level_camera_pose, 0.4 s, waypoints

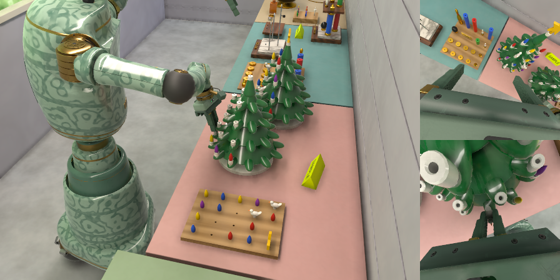R 14 803 1186, 28 95 -15, -49 1 -87, 13. L 100 497 1592, 50 87 -1, 0 -1 -100, 110. Base. Camera 901, 0 59 81, 100 1 0
R504701547528595485451501413013 L525624648550587499500499400110 B500500500

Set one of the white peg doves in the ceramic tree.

R503701547528595485451501413025
